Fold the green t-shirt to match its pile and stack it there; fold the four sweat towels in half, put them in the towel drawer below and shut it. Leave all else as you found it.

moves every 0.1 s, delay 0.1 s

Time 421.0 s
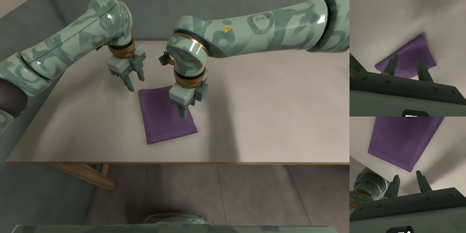C555 R508592319505600507557492582044e577524304 L467592348505600507556491582047e410555298 E500555

R475508492500519500500 L496508514501519500500
R474510492500519500500 L497510513501519500500
R472511492501518500500 L496511512501519500500
R471513493501518500500 L497513511501519500500
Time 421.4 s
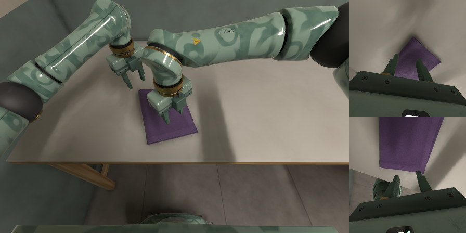C555 R497596316507600505578492562044e566528306 L466597354507600505578492563047e415560298 E500555

R469514493500519500500 L497514510501519500500
R468515493500519500500 L498515509501519500500
R469515493501518500500 L498515508501519500500
R475512494501514500500 L499512505501515500500
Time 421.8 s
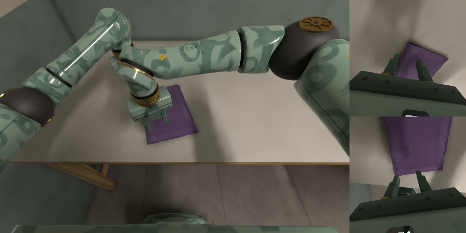C555 R484603313509600503592491537044e552535306 L465603359508600503592491538047e419564298 E500555

R482508496500510501500 L499508503500510500500
R491504498500505501500 L500503501500505500500
hold
hold
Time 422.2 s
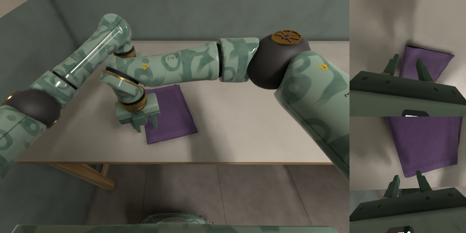C555 R477606312508600502596491525044e543539305 L464606360509600502596491525047e421566298 E500555

hold
R500505499 L502505499
R501510498 L505510499
R502515498 L506515499
R502519499 L506519499
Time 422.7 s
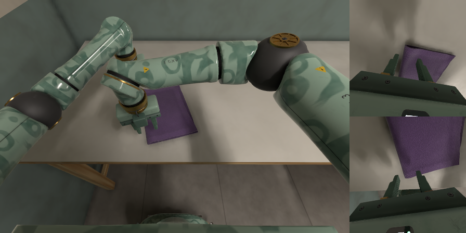C555 R477608311508600502596491526044e544540305 L465609360509600502596491526047e422567298 E500555

R502521499 L504521500
R501521499 L503521500
R501517499 L501516500
R501511499 L500511499
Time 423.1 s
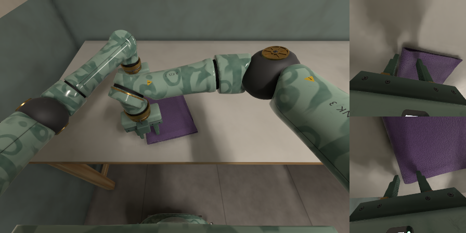C555 R478617311508600502596491526044e543546304 L467618360509600502596491526047e425571297 E500555

R500505500 L500505499
hold
hold
R501502500500500500497 L500502500500500501497
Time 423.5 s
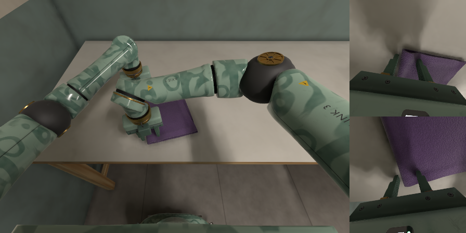C555 R478620311508600502596491526045e543547304 L467620360509600502596491526047e425572297 E500555

hold
R500502499500500501497
L499502499500500500497
R500502499499500500497
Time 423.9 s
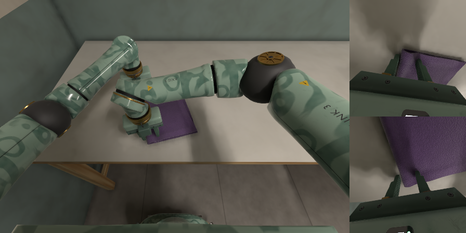C555 R478620311509600503596491525040e543547304 L467620360509600503596491526044e425572297 E500555

L499502499499500501497
R499502499500500501497
R499502499500500501500 L499502499499500501497
R499502499499500501497
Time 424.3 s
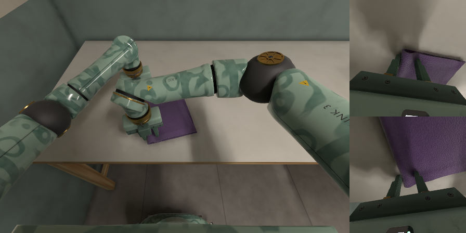C555 R478620311509600502596491525035e543547304 L468620360509600503596491526039e425572296 E500555

L498502499500500501497
R500502500500500500497
L498502499500500501497
R500503499500500500497
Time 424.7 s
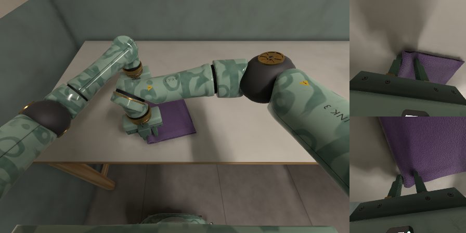C555 R478620311509600503596491525031e543547304 L468620360509600503596491526033e425572296 E500555

L499502500499500501497
R500502500499500501500
L498502499499500500497
R500503499500500500497
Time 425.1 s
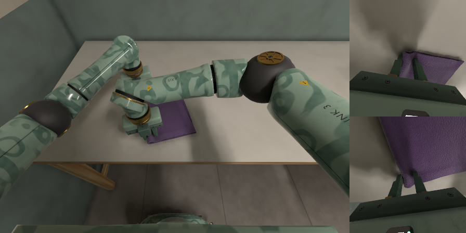C555 R478620311509600503596491525029e543547304 L468620360509600503596491525028e425572297 E500555

R500503499500500500500 L498503500500500501497
hold
L499502500500500501497
hold
